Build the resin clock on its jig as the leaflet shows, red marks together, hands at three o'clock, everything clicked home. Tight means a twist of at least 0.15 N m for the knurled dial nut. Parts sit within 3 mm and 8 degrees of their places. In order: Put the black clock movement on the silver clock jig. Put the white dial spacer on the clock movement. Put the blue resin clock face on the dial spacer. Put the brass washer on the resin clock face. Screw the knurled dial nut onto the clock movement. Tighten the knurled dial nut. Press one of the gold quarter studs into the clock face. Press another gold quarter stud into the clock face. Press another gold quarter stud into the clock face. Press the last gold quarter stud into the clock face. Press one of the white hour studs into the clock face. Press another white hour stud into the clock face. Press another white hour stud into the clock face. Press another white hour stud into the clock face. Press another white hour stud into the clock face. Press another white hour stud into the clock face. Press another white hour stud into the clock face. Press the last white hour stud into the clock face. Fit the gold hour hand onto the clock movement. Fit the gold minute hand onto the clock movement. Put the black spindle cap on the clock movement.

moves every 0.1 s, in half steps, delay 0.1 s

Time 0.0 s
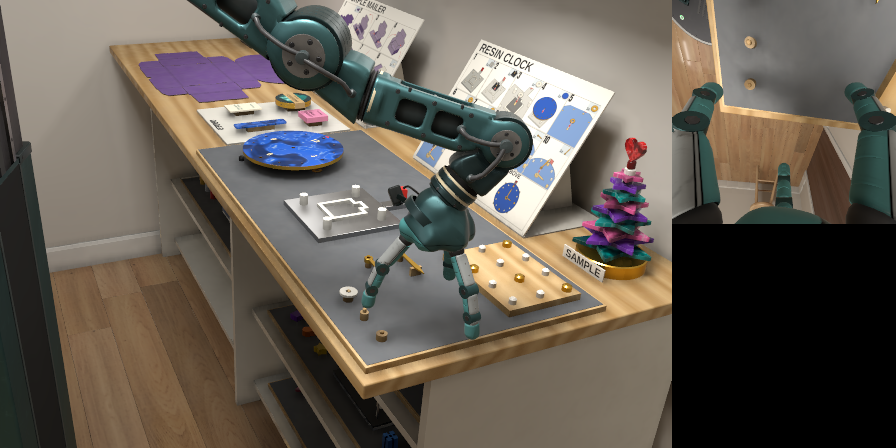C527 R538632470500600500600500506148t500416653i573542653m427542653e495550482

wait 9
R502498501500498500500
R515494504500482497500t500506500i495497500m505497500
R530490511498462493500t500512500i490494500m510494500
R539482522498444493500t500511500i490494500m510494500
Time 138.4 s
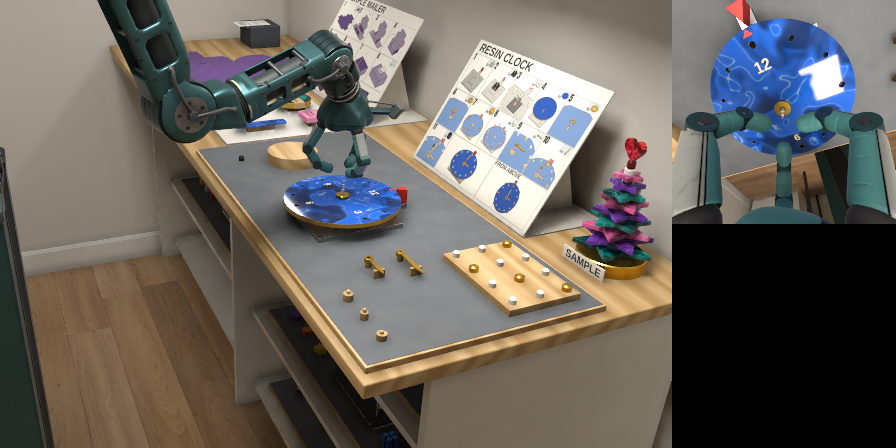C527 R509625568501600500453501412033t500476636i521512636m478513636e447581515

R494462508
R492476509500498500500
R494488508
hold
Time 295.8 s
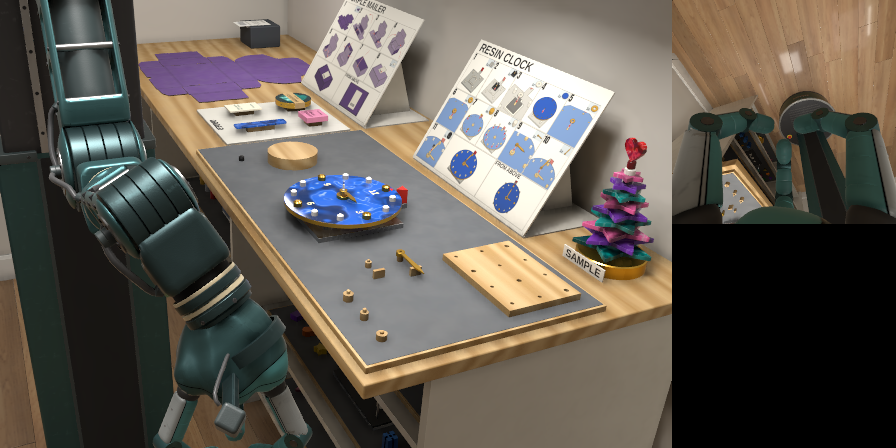C527 R479619387500600500408500539026t500479636i518511636m482511637e434577455

B429500500
B432500500
B435500500
B439500500
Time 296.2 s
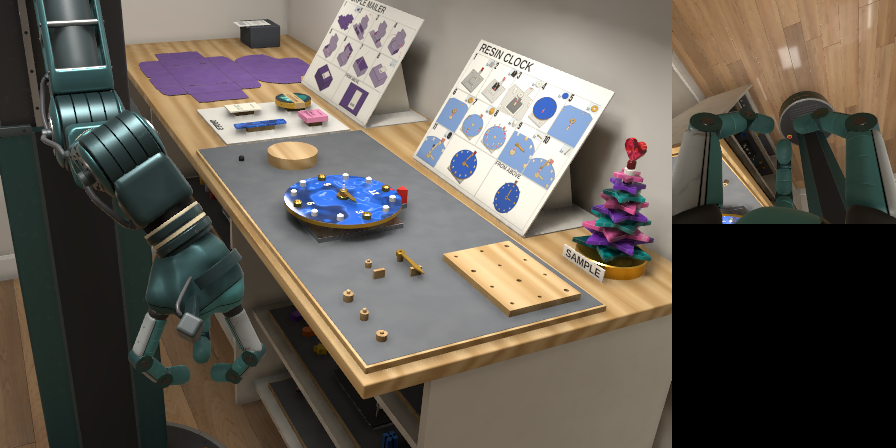C527 R467619414500600500408500539026t500479636i518511636m482511637e423577482

B444500500
B450500500
B457500500
B465500500
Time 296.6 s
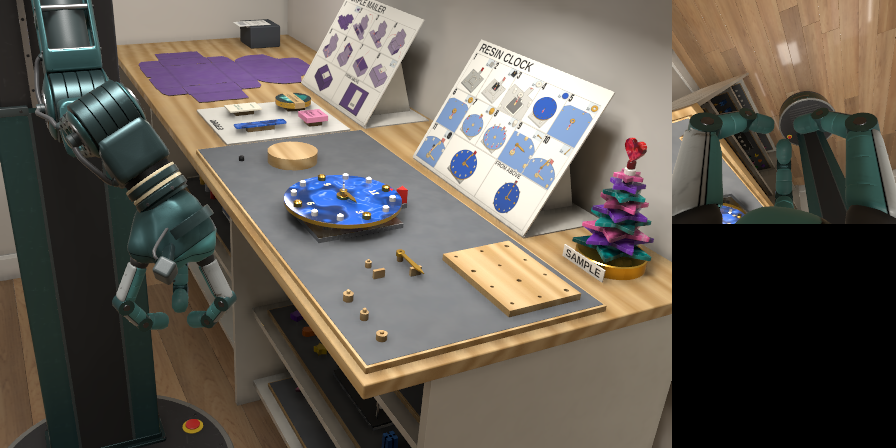C527 R458618436500600500408500539026t500479636i518511636m482511637e414577503

B472500500
B480500499
B489500499
B497500502
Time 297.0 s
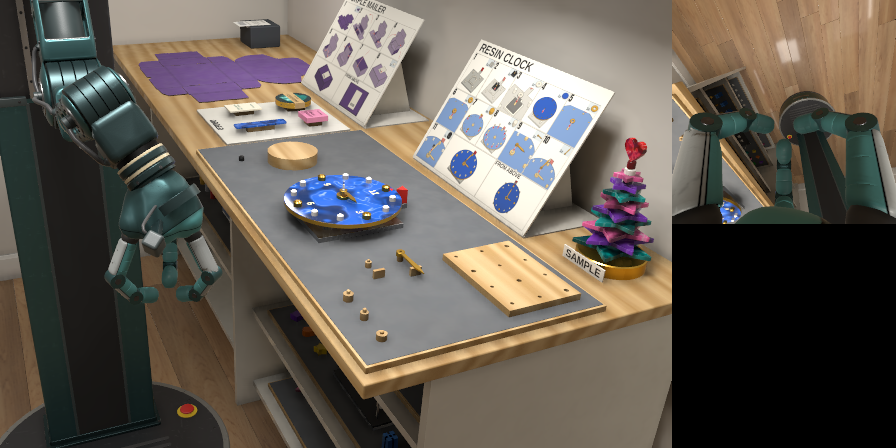C527 R454618445500600500408500539026t500479636i518511636m482511637e411577510

B500500510
B501500522
B500500534
R502498504 B500500544
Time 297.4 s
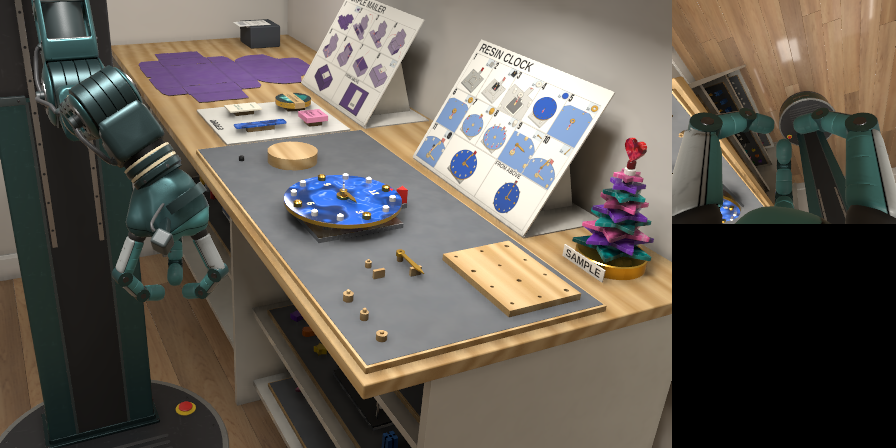C527 R459619448500600500406500535026t500479636i518511636m482511637e414577512

B500500553
B500500562
B500500570
R503500500 B500500575
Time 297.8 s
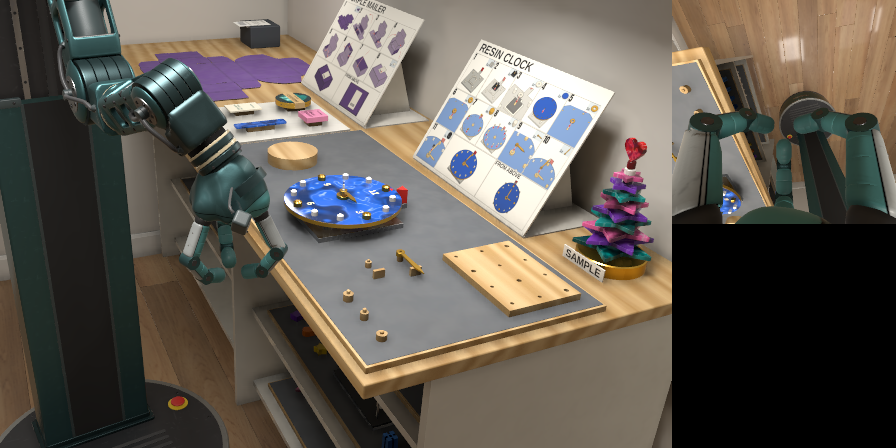C527 R475619460500600500402500522026t500479636i518511636m482511637e421577516

R502500501 B500500577
B500500579
B500500580
B500500578
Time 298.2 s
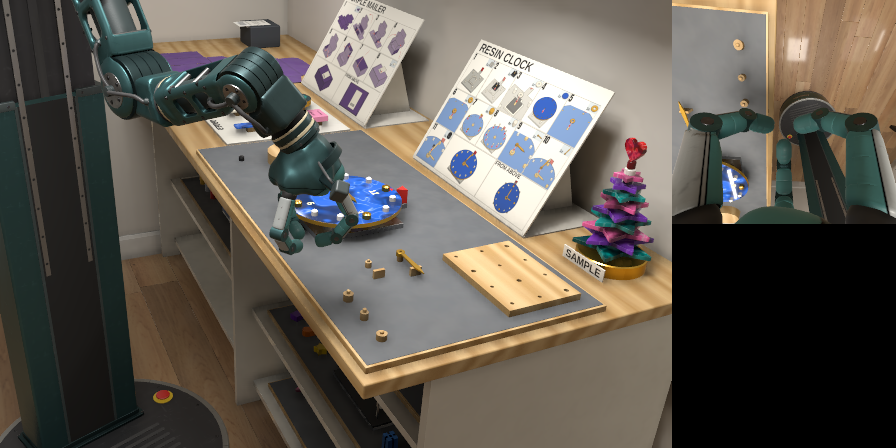C527 R497619483500600500400500499026t500479636i518511636m482511637e432577526

R500500500 B500500574
B500500569
B500500562
B500500553
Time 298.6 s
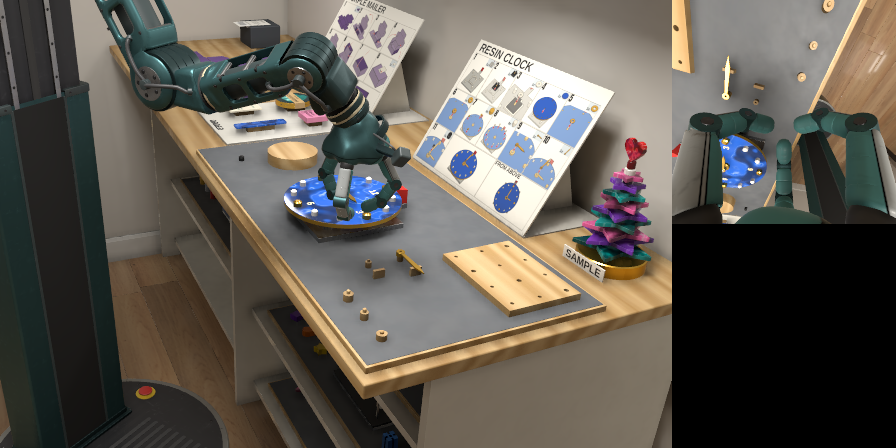C527 R514619513500600500403500475026t500479636i518511636m482511637e441577540

R498500499 B500500543
B500500532
B500500520
R500500497 B500500509
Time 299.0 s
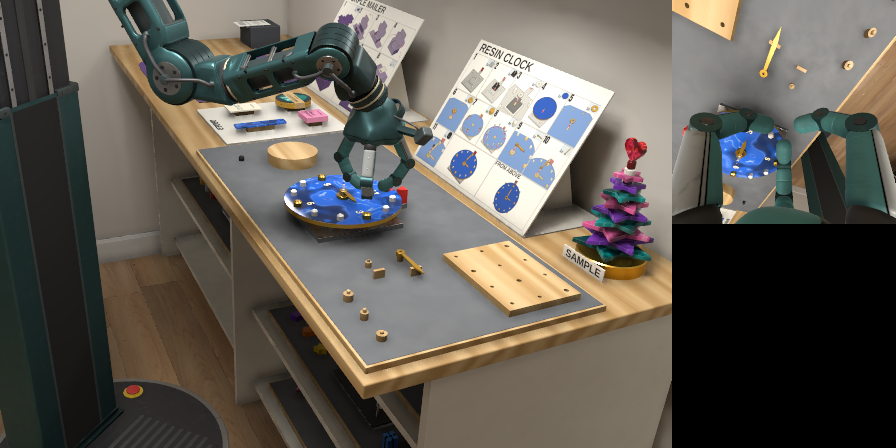C527 R520619529500600500407500464026t500479636i518511636m482511637e444577545

R498500496
hold
hold
hold
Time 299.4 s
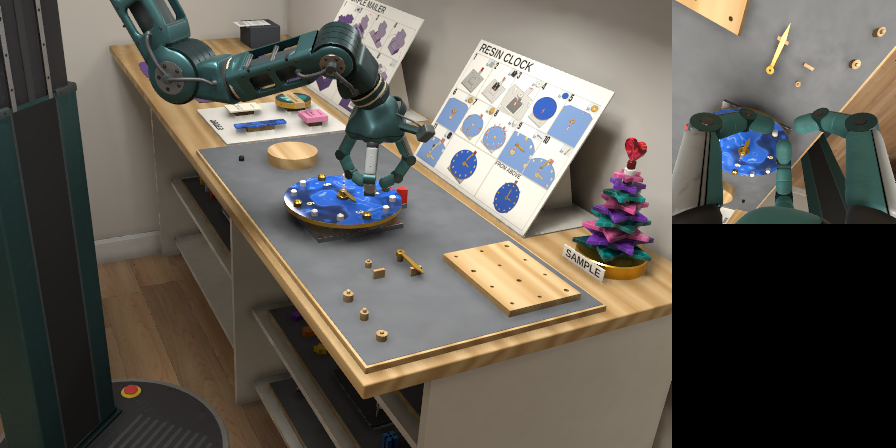C527 R520619530500600500407500463026t500479636i518511636m482511637e444577545

R527506496500516500500
R553518489500532500500
R563548487500546500500
R556578489500552500500
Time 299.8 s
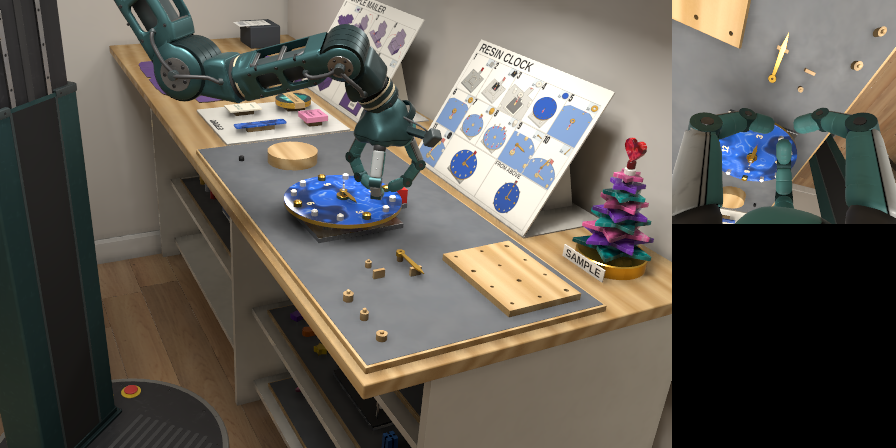C527 R527622528500600500403500477026t500479636i518511636m482511637e449573545

R535584495498548499500
R514574499500538497500
R503552500500522497500
R498532499
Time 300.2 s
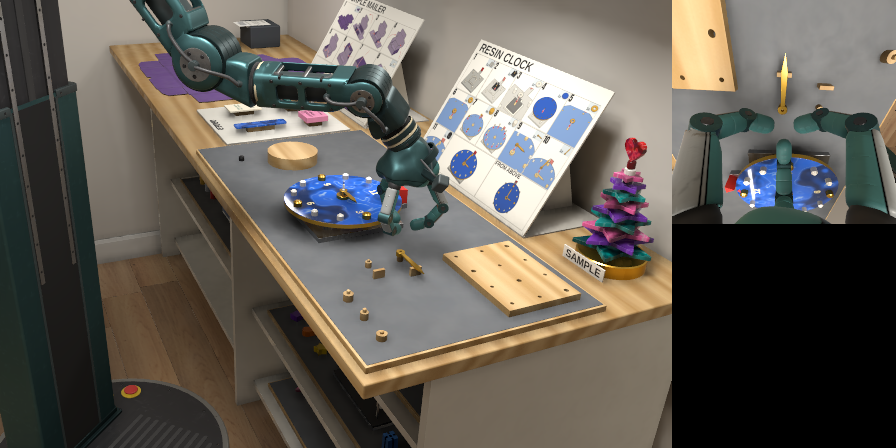C527 R533638527499600501400499509026t500479636i518511636m482511637e453571546

R498514499
R500506500
R502502501
hold
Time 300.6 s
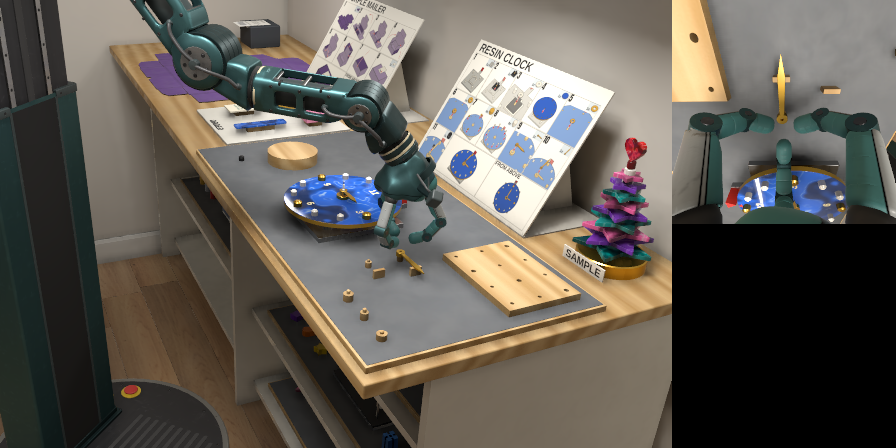C527 R533641527500600500401500510026t500479636i518511636m482511637e453571546

hold
hold
R500512500
R500526500
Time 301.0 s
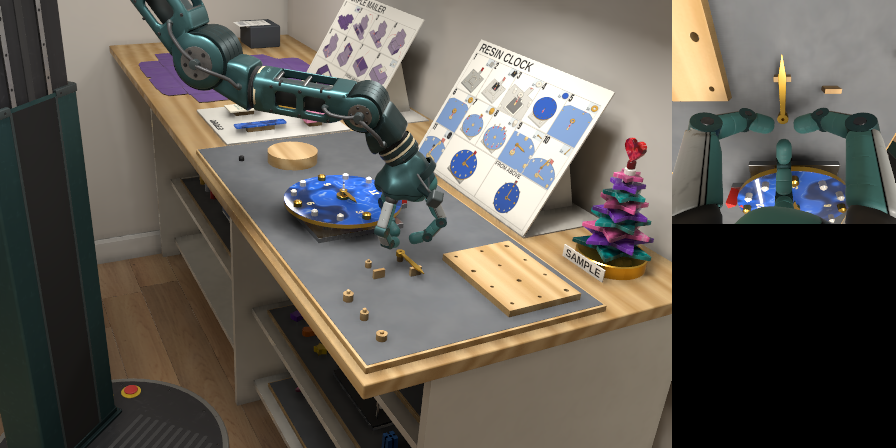C527 R533642527500600500401500510026t500479636i518511636m482511637e454571546

R501530498
R503526500
R500516500
hold
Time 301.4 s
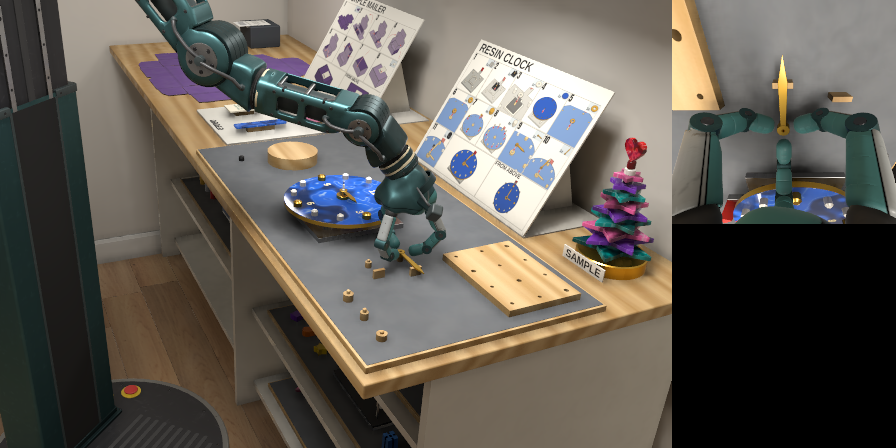C527 R533647527500600500400500510026t500479636i518511636m482511637e455569546

hold
hold
Rt500503500i498499500m503498500
Rt500506500i496498500m505497500
hold
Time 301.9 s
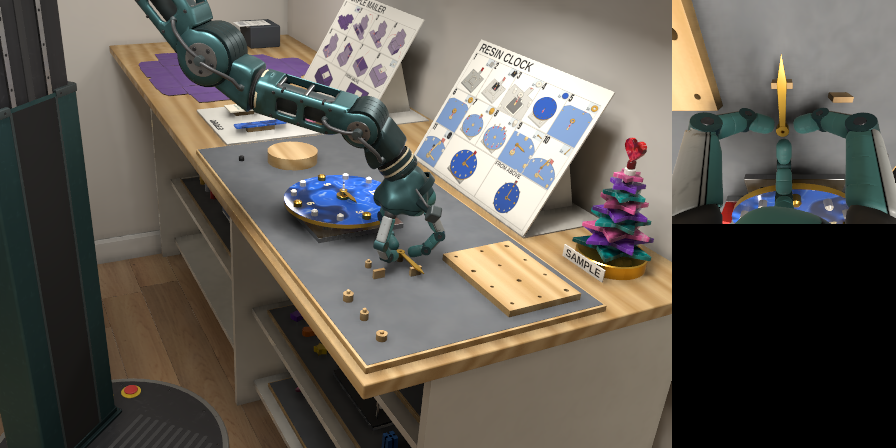C527 R533647527500600500400500510025t500479636i518510636m482510637e455569546

Rt500504500i496498500m505497500
Rt500504500i496498500m505497500
Ri496498500
Rt500499500i496498500m500500499
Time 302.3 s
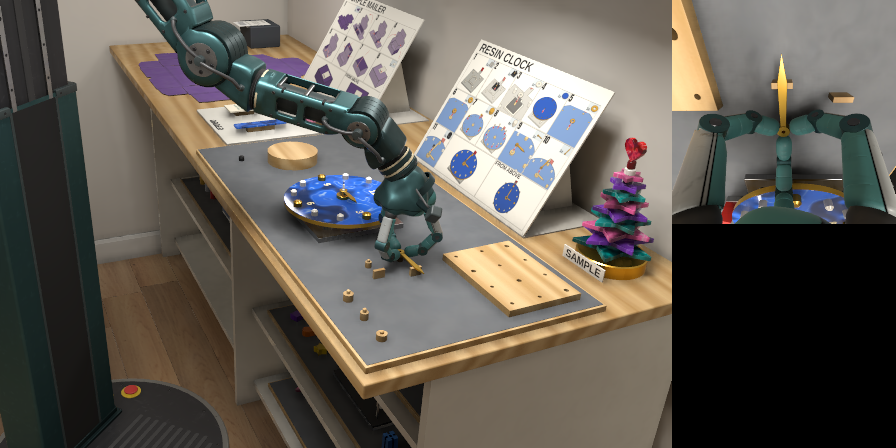C527 R533647527500600500400500510012t500486637i513508636m488507637e455569546

Ri496498500
Rt500503498i497498498m505497497
Rt500508495i493496494m511494493
R500498500500498500500t500510494i491495492m513492491
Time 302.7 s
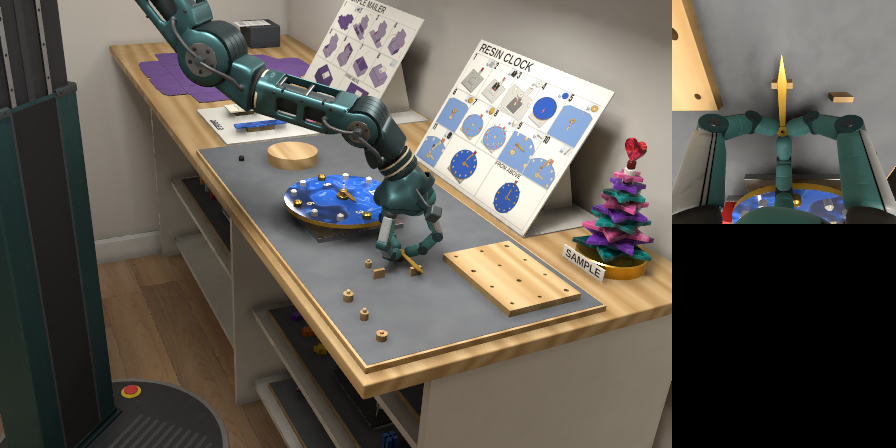C527 R533647527500600500400500510011t500485636i510506637m488507637e455569546

R502480501500494500500m511493492
R499458504500484500500m511493492
R495440516500462500500m511493492
R488430531500442500500i490494491m512493491
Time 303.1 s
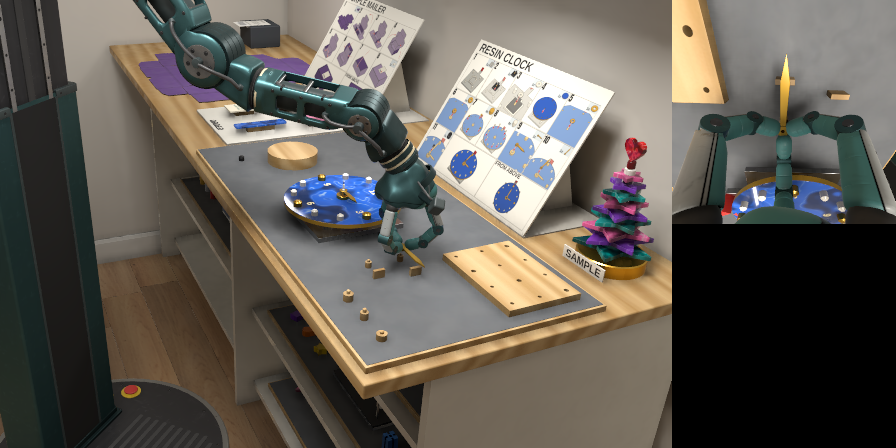C527 R533642528500600500400500501009t500486636i511506636m489506637e453571546

R480434553500432500500t500510493i489493490m513492490
R472446570500428500500t500511493i487492489m514491489
R466462580500426500500t500512492i487492488m515490488
R461472582502428501500m515490488
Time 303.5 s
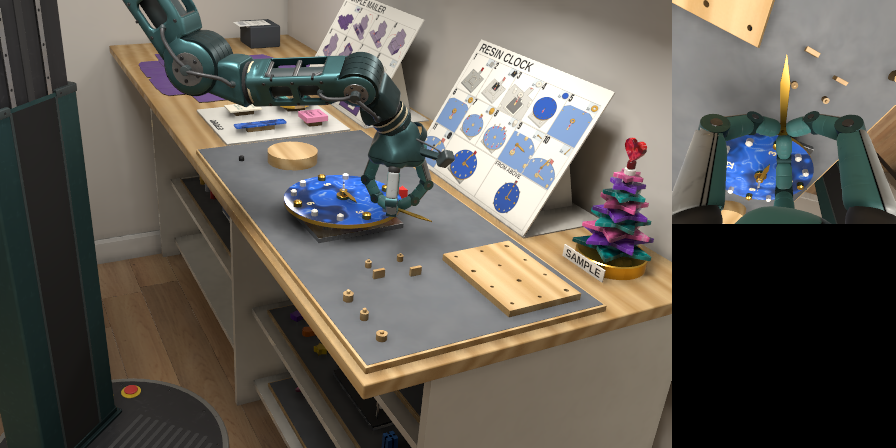C527 R528629539501600499412500453009t500486636i511506636m489506637e448575549

R456482583502428501500
R453488580502426501500
R450494578500428503500
R449500572500430503500
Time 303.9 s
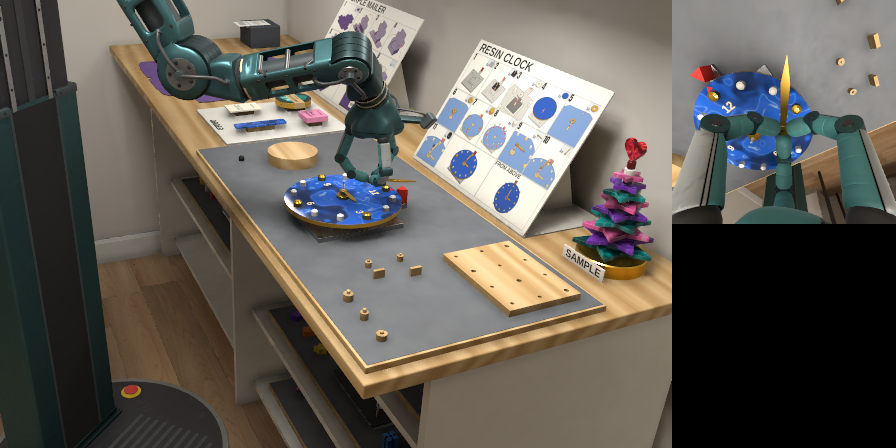C527 R520625554501600499443500418009t500486636i511506636m489506637e445577552

R455510559502438501500
R466520542502450501500
R481524523502470501500t500510493i488493489m513491489
R494522508500488503500t500508495i491494492m510492492
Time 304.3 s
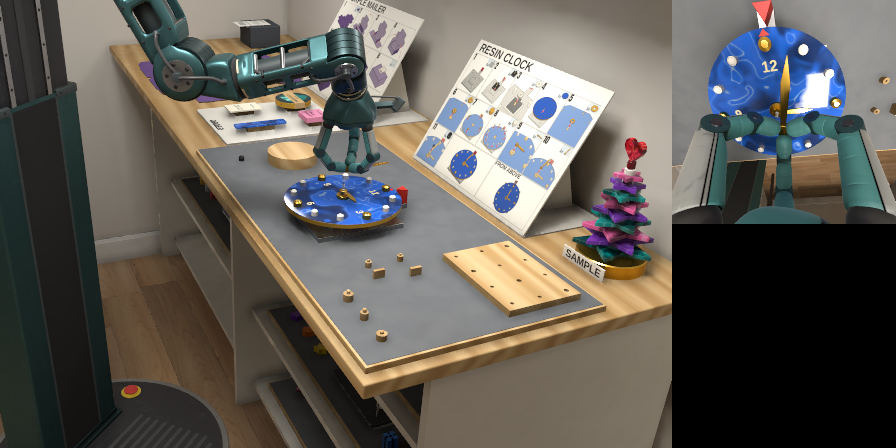C527 R510627568501600500487500401009t500486636i511506636m489506637e442579557

R499512502i491494492m510492492
Ri491494492m510492492
Ri491494492m510492492
R500500500i491494492m510492492
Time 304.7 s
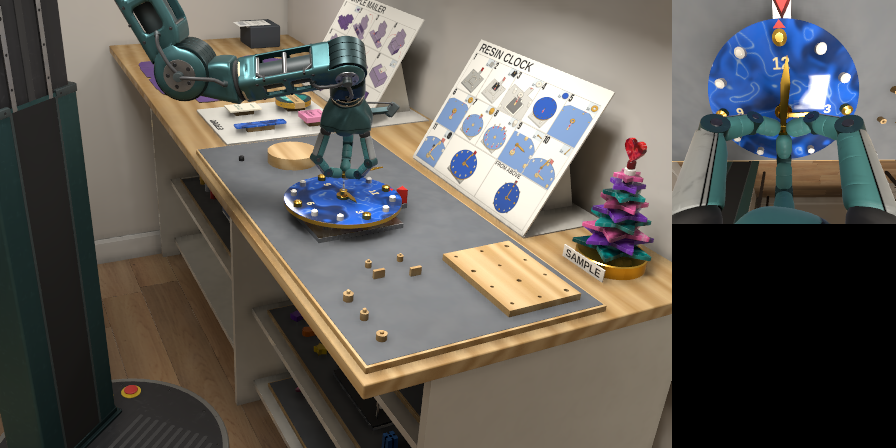C527 R510630568500600500489500401009t500486636i511506636m489506637e442579557

Ri491494492m510492492
Ri491494492m510492492
Ri491494492m510492492
Ri491494492m510492492
R500502500500498500500i491494492m510492492
R500510500500494500500i491494492m510492492
R501518498500492500500i491494492m510492492
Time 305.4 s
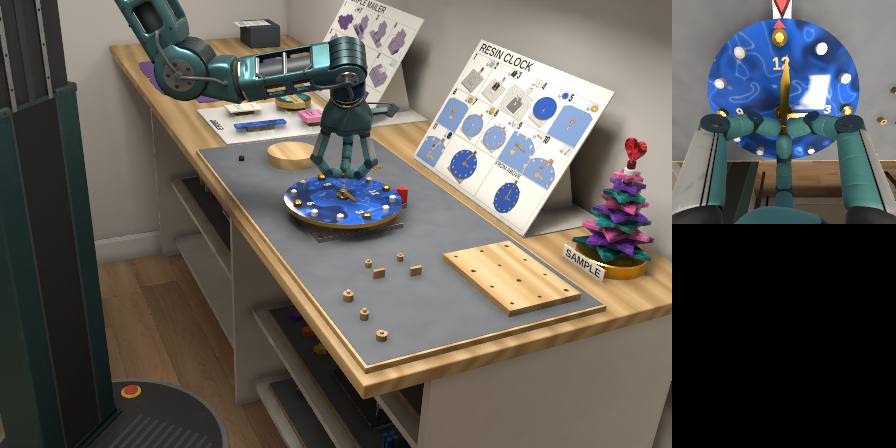C527 R510630568500600500490500400009t500486636i511506636m489506637e443579557

R501522498500490500500i491493492m510492492
R501522498501490498500i491493492m510492492
R500514500i491493492m510492492
Rt500509495i490493491m510491492
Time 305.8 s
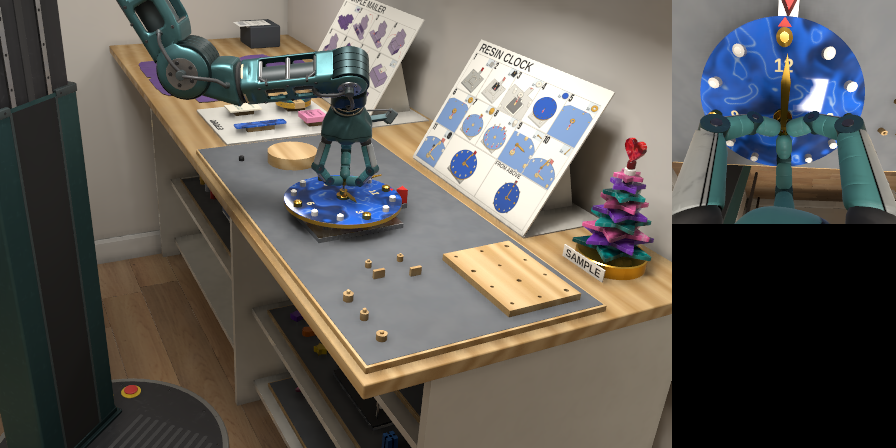C527 R510633568501600500497500400009t500486636i511506636m489506637e444578556

Rt500510493i489492489m512490490
Rt500511493i487491488m513490489
Rt500512492i487491487m514489488
R500506500i487491488m514489489
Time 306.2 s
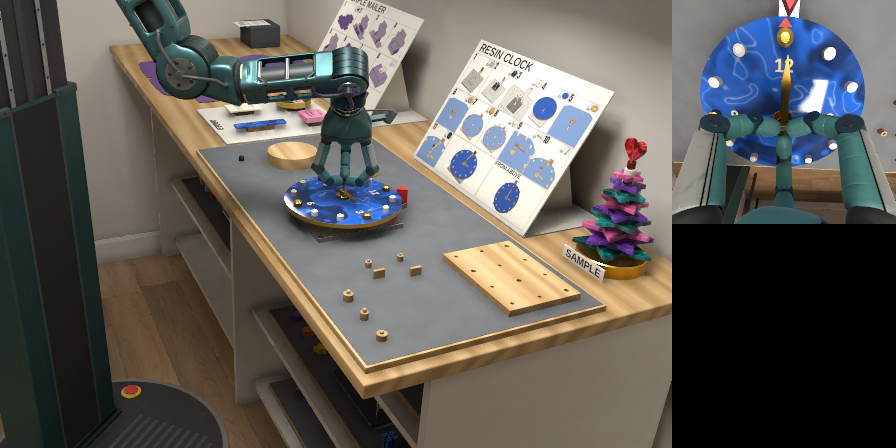C527 R510633568501600500497500400009t500486636i511506636m489506637e444578556

R503504500i487491488m514489489
R502504501i487491487m514489488
Ri487491487m514489488
R500504503i487491487m514489488
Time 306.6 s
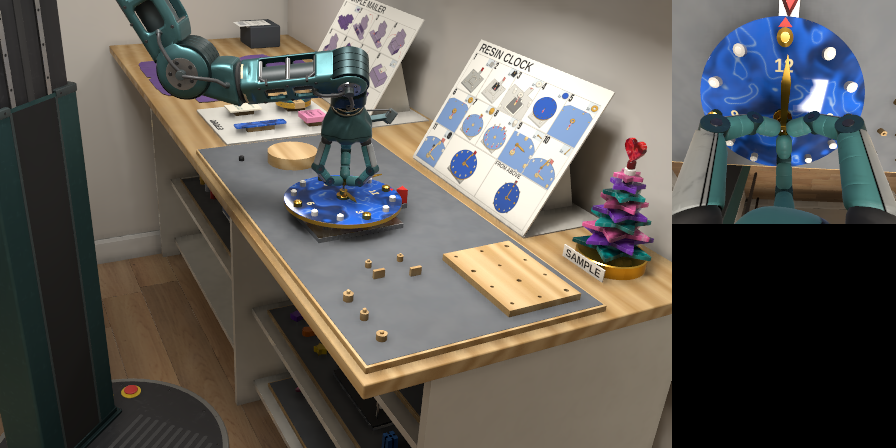C527 R510633568501600500497500400009t500486636i511506636m489506637e444578556

R499504502i487491487m513489488
Ri487491487m513489488
R496504502i487491487m513489488
Ri487491487m513489488
R496504499i487490487m513489488
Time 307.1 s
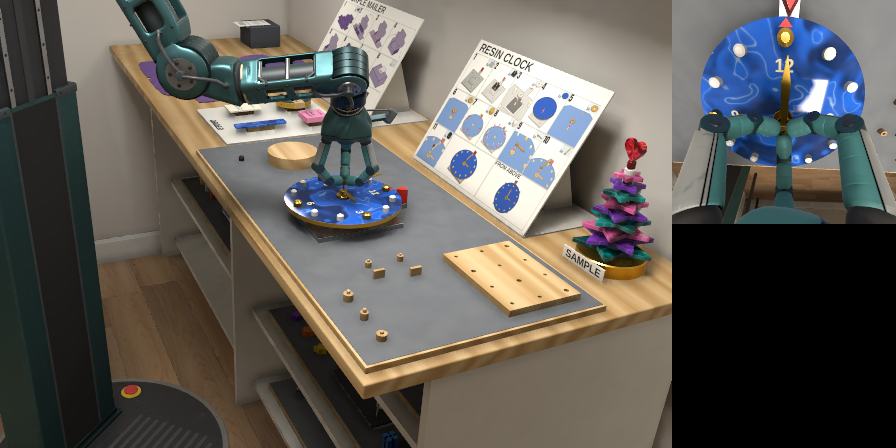C527 R510633568501600500497500400009t500486636i511506636m489506637e443578556

R497504497i487490487m513489488
Ri487490487m513489488
R501500496t500508495i491493491m509491493
R503500497i491493492m509491493
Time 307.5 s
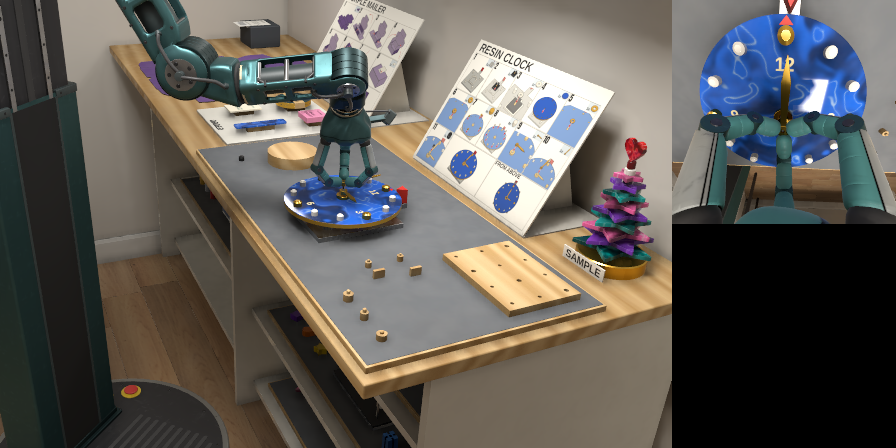C527 R510634568501600500497500400009t500486636i511506636m489506637e443578556

Rt500509494i490492491m509490492
R504500498t500510493i489491489m511490490
Rt500511493i488491488m512489489
R504498501t500512492i487490487m513488488
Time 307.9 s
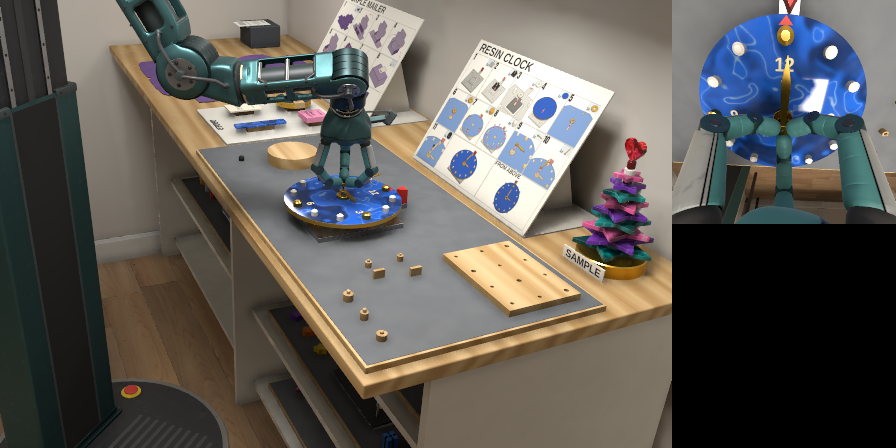C527 R510634568500600500497500400009t500486636i511506636m489506637e444578556

R503498500i487490487m513488488
R500500500i487490487m513488488
R500502500t500511493i488491489m512489490
R500504500t500510494i489492490m510490491
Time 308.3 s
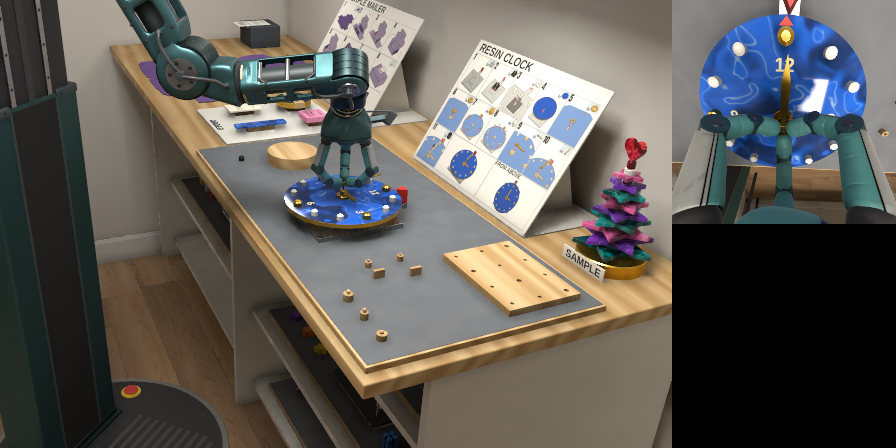C527 R510634568501600500497500400009t500486636i511506636m489506637e443578556

R500504500t500509494i491493491m509491492
Ri491493491m509491492
Ri491493491m509491492
Ri491493491m509491492
Ri491493491m509491492
Ri491493491m509491492
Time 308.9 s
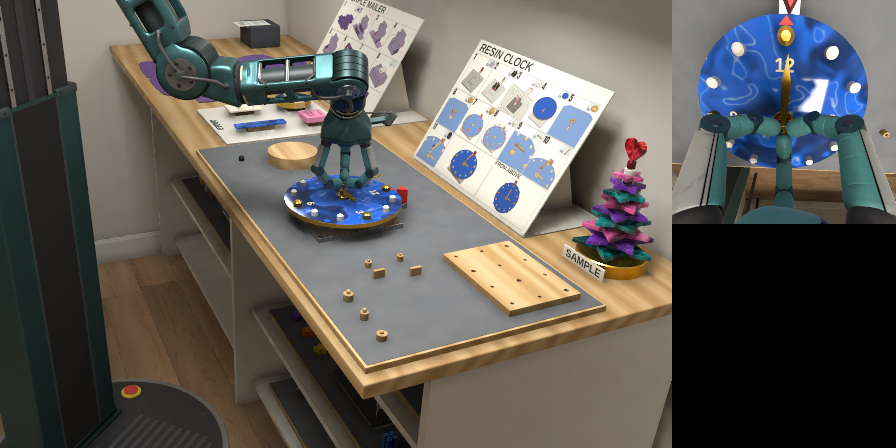C527 R510635568501600500497500400009t500486636i511506636m489506637e443578556

Ri491493491m509491492
Ri492493492m509491492
Ri492493492m508490492
Ri492493492m508490492
Ri492493492m508490492
R501502498i492493492m508490492
R501504498i492493492m508490492
R501508498i492493492m508490492
R501514498i492493492m508490492
R501518498i492493492m508490492
